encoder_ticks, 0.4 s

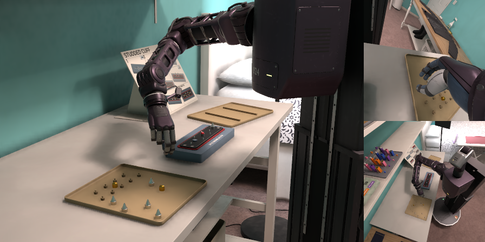R joints 64 78 -96 127 97 -42 -53, 301 -184 78, -1 0 -100, 1 100 0, 19, tips 12 24 104, 20 56 105, 5 56 105, -8 33 55, -18 33 50. Torso joints 693. Base. Camera 625 892 475, -31 -91 -27, -95 32 0
2778,2931,957,3493,3152,1565,1440,19,12,24,104,20,56,105,5,56,105,-8,33,55,-18,33,50,693,0,0,2048

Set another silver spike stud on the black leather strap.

2819,2757,927,3394,3107,1585,1546,20,12,24,104,20,55,105,5,55,105,-8,33,56,-18,33,49,692,0,0,2048
